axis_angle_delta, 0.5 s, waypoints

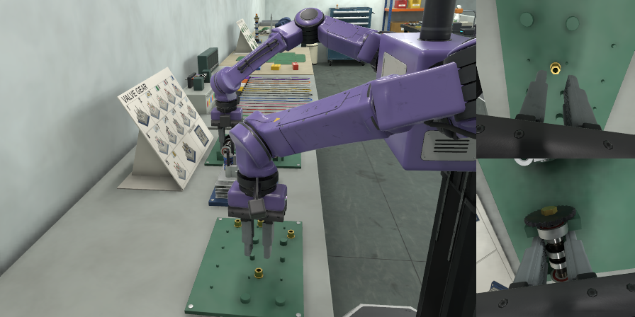R 553 -255 30, 0 0 -100, -100 3 0, 25. L 419 343 64, 0 0 -100, 99 -13 0, 24. Base. Camera 379 941 496, 11 -91 -39, -99 -11 -3

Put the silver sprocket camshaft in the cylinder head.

right position: -0.6 1.9 6.2; gripper: 1.5
left rotation: -0.16 -0.20 0.97 0.1
base: 0.0 0.0 0.0
